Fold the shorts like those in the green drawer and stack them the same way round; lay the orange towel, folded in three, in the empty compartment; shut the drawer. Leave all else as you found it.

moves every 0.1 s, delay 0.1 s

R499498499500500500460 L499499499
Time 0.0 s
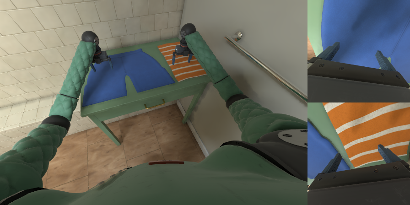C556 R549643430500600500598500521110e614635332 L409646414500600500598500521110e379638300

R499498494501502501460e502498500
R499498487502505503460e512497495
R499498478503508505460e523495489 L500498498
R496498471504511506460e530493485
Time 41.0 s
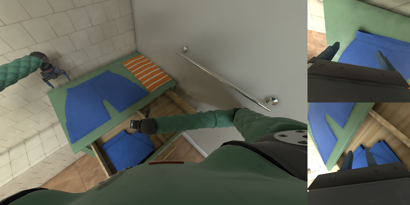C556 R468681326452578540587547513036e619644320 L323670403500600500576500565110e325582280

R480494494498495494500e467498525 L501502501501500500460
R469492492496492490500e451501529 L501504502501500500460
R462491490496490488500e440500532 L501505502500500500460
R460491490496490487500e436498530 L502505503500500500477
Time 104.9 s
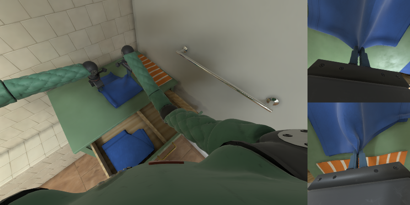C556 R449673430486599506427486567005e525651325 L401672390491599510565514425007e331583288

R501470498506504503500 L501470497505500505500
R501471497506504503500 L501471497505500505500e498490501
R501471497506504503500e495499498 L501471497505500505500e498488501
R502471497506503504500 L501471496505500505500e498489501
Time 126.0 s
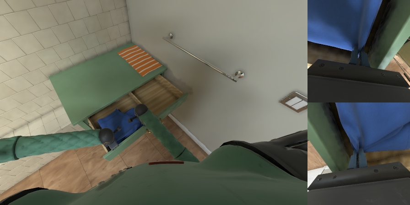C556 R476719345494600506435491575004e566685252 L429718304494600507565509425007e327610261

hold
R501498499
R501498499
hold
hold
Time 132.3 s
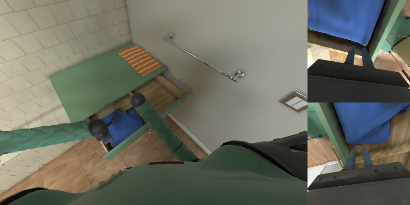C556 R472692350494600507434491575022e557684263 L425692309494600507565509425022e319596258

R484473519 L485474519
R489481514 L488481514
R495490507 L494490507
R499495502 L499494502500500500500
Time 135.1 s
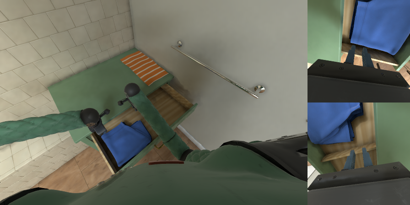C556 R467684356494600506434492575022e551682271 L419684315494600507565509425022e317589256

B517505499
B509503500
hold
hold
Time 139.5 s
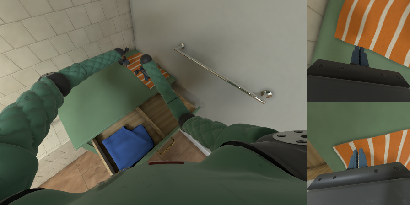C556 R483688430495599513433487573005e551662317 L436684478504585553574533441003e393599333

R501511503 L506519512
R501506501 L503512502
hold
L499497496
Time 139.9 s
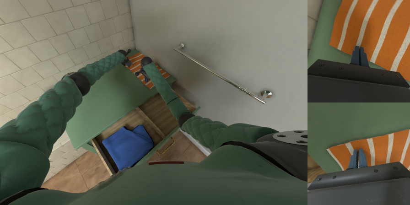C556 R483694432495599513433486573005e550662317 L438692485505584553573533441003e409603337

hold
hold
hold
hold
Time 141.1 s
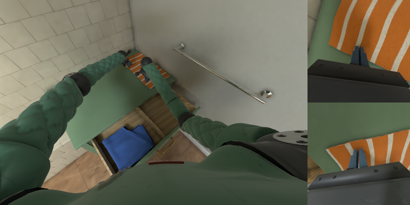C556 R483694432495599514433486573005e551662317 L438693485504584554573534441003e410603337

R500501499 L500498496
R500501499 L500498496
R500502499 L500499496
R500502499 L500499496
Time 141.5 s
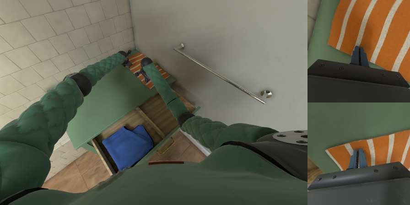C556 R483696432495599514433486573005e551662317 L438694485504584554573534441003e411604337

R500501499 L500499496
R500502499500500500497
hold
hold
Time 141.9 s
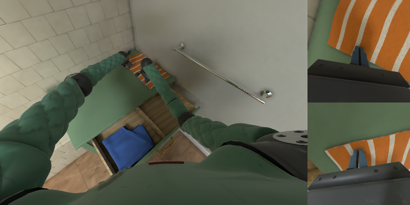C556 R483696433495599514433486573005e551662318 L438694485504584554573534441003e412604338

R499502499500500500509
R499501499
hold
R500501499
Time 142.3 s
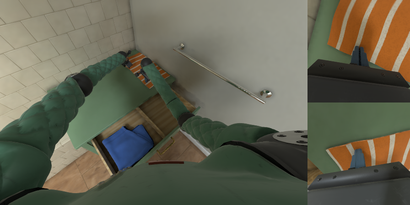C556 R483696433495599514433486573004e550662318 L438694485504584554573534441003e412604338

hold
hold
R498501496 L498498494
R496501491 L495498489
R492501485 L491498484
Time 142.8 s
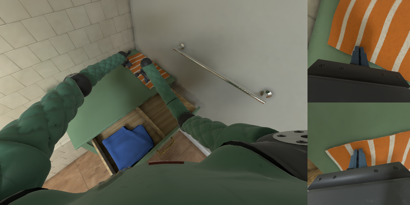C556 R482696432495599514433486573004e550662318 L437694484504584554573534441003e411604337

R488501480 L487499479
R486501477 L486499476
R486501476 L485499475
R486501476 L486500476500500500500
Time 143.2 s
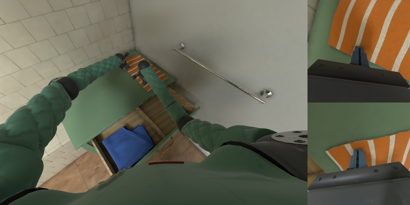C556 R478696424495599514433486573004e550665313 L433694476504584554574534441003e396605332

R487501476 L486500476
R487501476 L487500476
R486501476 L486500476
R486501476 L486500476
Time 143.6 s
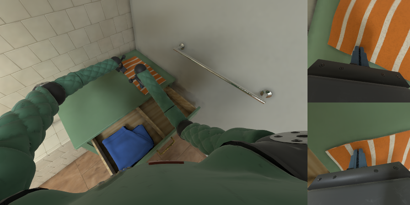C556 R472696414495599514433486573004e548669307 L426694466504584554574534442003e379606324

R487501477 L486501476
R487501477 L487501476
R487501476 L487501476
R488501476 L487501476
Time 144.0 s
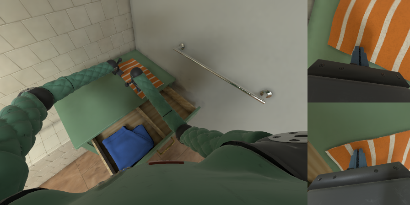C556 R467696406495599514433486573004e547670303 L421694458504584555574534442003e371607318

R488501477 L487501476
R487501476 L486501476
R487501476 L487501476
R487501477 L487501476
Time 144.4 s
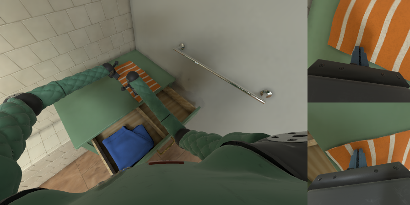C556 R461696397495599514433486573004e546673298 L415694448504584554574534442003e361607311

R487501477 L487501476
R487501476 L486502476
R488501477 L487501477
R488501477 L487501476
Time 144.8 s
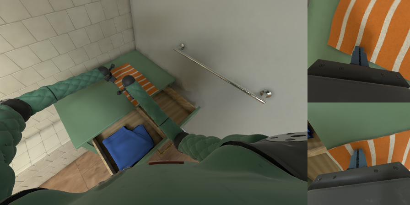C556 R455696388495599514433486573004e544675293 L410694439504584555574534442003e353607303

R487501477 L487502476
R487501476 L487502476
R487501477 L487501476
R489501479 L488501479
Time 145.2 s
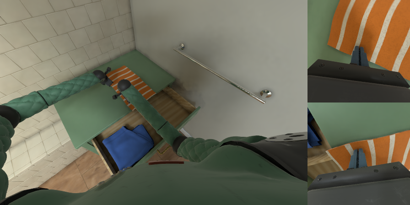C556 R450696378495599514433486573004e542676288 L404694430504584555574534442003e346607295

R492501483 L491501483
R495501488 L495501488
R498501494
L500501497
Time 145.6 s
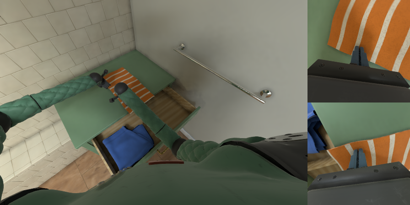C556 R447696373495599514433486573004e540677285 L401694424504584554574534442003e341606290

hold
hold
R502491498 L501490494
R504481498 L502480489
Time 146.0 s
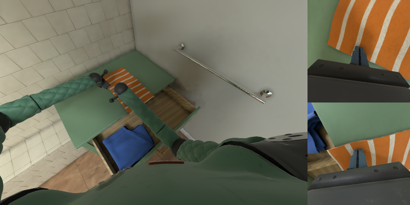C556 R447696373495599514433486573004e540677285 L400694424504584554574534442003e341606289

R508477499502500502500 L503472483502500503500
R512479500505501504500 L506472476503500505500
R518483501508501505500e515504493 L511474469504500507500
R523487502510501506500 L514478464505501507500
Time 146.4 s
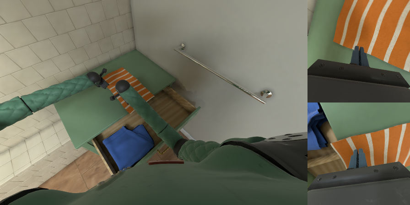C556 R451687373491598519434480573004e543678284 L402683415500582557572539443003e336603284

R527491502511502507500 L516481460506501508500e490499484
R530492503512502508500 L518483457506500508500e491500484
R531493503511502508500 L521487457506500508500
R532493503511502507500 L522490458506501509500
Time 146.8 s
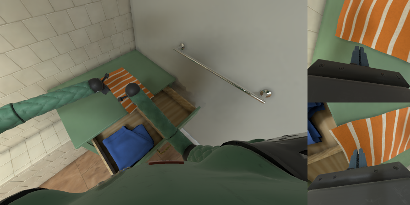C556 R462683374482592535439462570004e556681277 L409675398491577564566552446003e330602276

R531494503511502507500 L523494462506501509500
R530496503511502507500e531502479 L525497464506500509500
R528497503511502507500e529502477 L528500465506500509500
R525497503511501507500e527500478 L530501466507501509500e511518503
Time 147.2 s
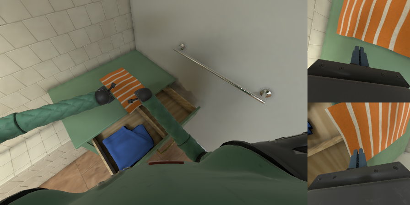C556 R474681376474583549446445564004e571682268 L419674382482569570558565451003e330607271

R523499503511501507500 L531503468507501510500e514520506
R522500504512502508500 L533505468507500510500e518524508
R521503504512502508500 L533505470507500509500e521526508
R520504503511502507500 L534506470507500509500e523526509
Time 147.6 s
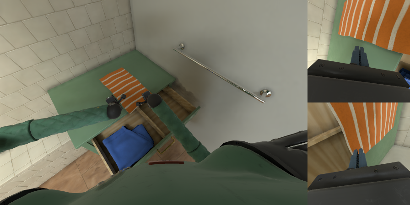C556 R484681378466570563455429554004e583682258 L432675369474558577548577458003e335615272

R519504503511502507500 L533507472507500510500
R519505503512502507500 L533509472507501510500
R520506502512502507500 L531511474506501509500
R519508501511502507500 L530515475505500508500e528525509
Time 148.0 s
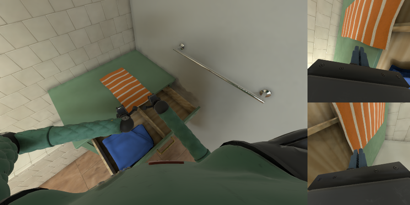C556 R492684380462553576465416541004e593680244 L447680355467545583534588466003e347630276

R517511501511501508500 L531520477505500507500e530525509
R516514500511501507500 L530523479505500507500e530526507
R514514499509502506500 L524521483505500506500e526522505
R509511498507501504500 L517517488503500505500
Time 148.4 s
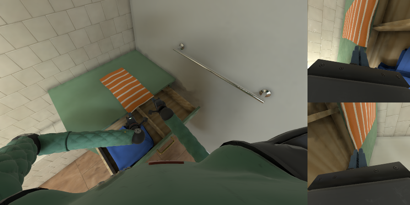C556 R498690380459539582474408530004e596679235 L458688348464536586526593472003e356638279

R505506499504501502500 L509509493
L504502497
hold
L500499500501500500500
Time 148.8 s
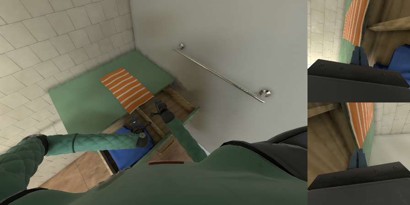C556 R500692381459533585477406526004e594679230 L461692345462533587523594474003e362643279

hold
L500499499
hold
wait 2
L499499500
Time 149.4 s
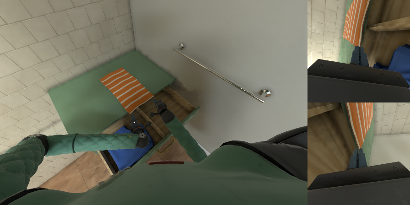C556 R500692381459534585477406526004e594679230 L461692345462532587523594475003e362643279

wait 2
L500498499
hold
R500499500500500501540 L500499500500500500540
R499501503500500501540 L499501503500500500540
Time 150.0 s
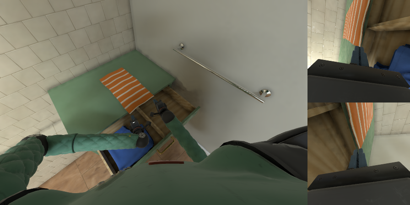C556 R500692381458533585477406526004e594679230 L461692346462532587523594475003e362643279

R498502506500500500540 L498503506500500500540
R497503508500500500540 L497504509500500500540
R496504510501500500540 L497504510500500500523
R495503510501500500535 L497502510
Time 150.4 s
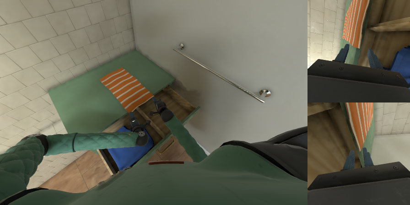C556 R499693384458533585477406526036e593680232 L460694349462532587523594475060e362642279

R495501510 L496501510
R495500510 L495501511e498494506
R495500510 L495501511
R495501511 L495499511
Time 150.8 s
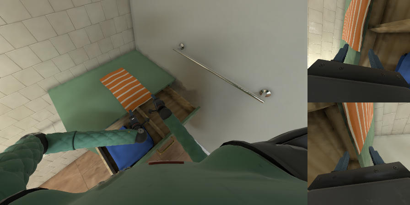C556 R497695388458533585477406525060e590681237 L458695354462532587523594475060e361641281

R495500511 L495499510
R495498510 L495499511
R495499508 L496499509
R496499507 L497499507
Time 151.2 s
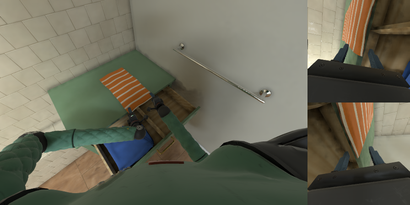C556 R494695393458533585477406525060e588682241 L455695359462532587523594475060e360640282

R498498504 L498499504
R500498501
hold
hold
hold
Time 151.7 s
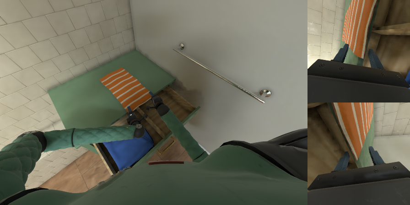C556 R493695395458533585477406525060e587682244 L455695360462533587523594475060e360639282

R500499499500500500493 L500498500500500500493
hold
L501499499
R501498500500500500493 L501499499500500500493
hold
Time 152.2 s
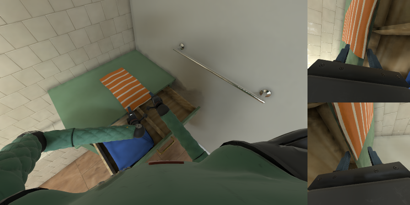C556 R493695395458533585477406525046e587682244 L455695360462533587523594475046e360639282

R500499499500500500493 L500498499500500500493
hold
R500499499500500500493 L501499499500500500493
hold
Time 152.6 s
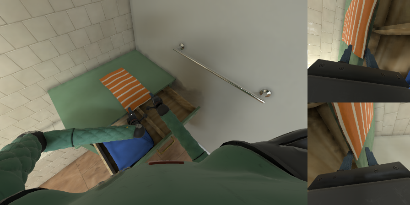C556 R493695395458533585477406525039e587682244 L455695360462533587523594474039e360639282

R501498499500500500493 L500499499500500500493
Re498500503
R500499499500500500493 L501498499500500500493
R500499499
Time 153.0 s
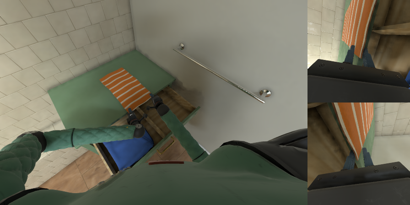C556 R493695395459533585477406526025e587682244 L454695360462533587523594474025e360639282

R501498499500500500493 L500499499500500500493
L500499500
R500499500500500500497 L501499500500500500496
R500499500
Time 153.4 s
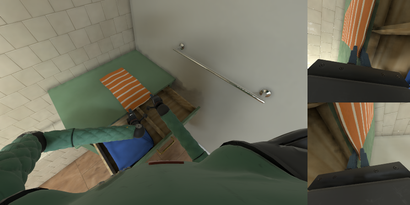C556 R493695395459533585477406526005e587682244 L455695361462533587523594474004e360639282

R501499499500500500497 L500499499501500500497
Le500497504
hold
hold
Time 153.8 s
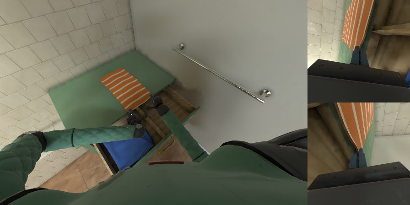C556 R493695395459533585477406526003e587682244 L455695360463533587523594475003e360639282

hold
R500498499500500500504 L501498499500500501504
hold
L500499499500500500500
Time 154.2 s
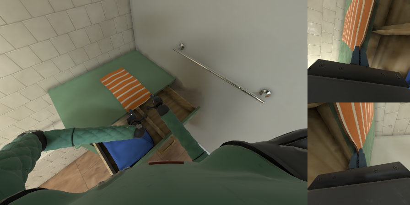C556 R493695395459534585477406526003e587682244 L455695360462532587523594475003e360639283

hold
hold
hold
R505498495 L505498495499500499500
R509498490499500499500 L509497490498500498500
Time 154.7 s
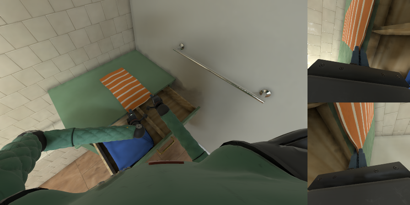C556 R493695395459534585477406526003e587682244 L455695360462532587523594475003e360639282

R514497484497500497500 L514496484497500498500
R517496480496500497500e518495492 L517496481497500497500
R518495480497500497500e519495491 L518497480497500497500
R519496479497500497500e520494491 L518496479496500497500
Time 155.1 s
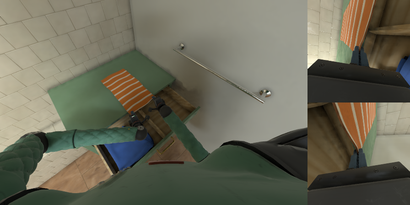C556 R499694389460538583474408529003e593680240 L460694355464537585526592471003e362641281

R518496480496500497500e520494492 L518496480496500497500
R518497480496500496500e520493492 L518496480496500496500
R517496480497500496500e519493492 L517497480497500497500
R518497479496500497500e520492491 L518496479497500497500
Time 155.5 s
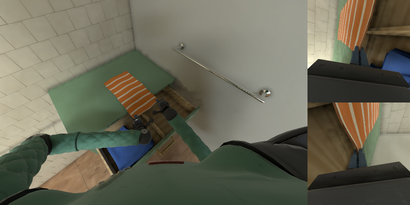C556 R506693381462544581470411534003e602677235 L467693346466544583531589466003e365645280

R518496479496500497500e519492491 L518496480496500497500
R518496479496500497500e519491491 L518496480496500496500
R517496480497500497500e519490492 L518496479496500496500
R516497480497500496500e518490492 L516496480497500497500
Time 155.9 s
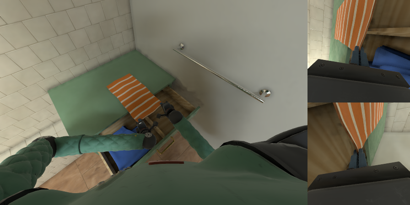C556 R515692371464551578465415539003e613672228 L476692337469551580536585461003e370650278

R514496483497500497500e515492494 L514497484497500497500
R511498487497500498500e511495496 L511498487
R505498493e505498500 L505498493499500499500
Re501500502
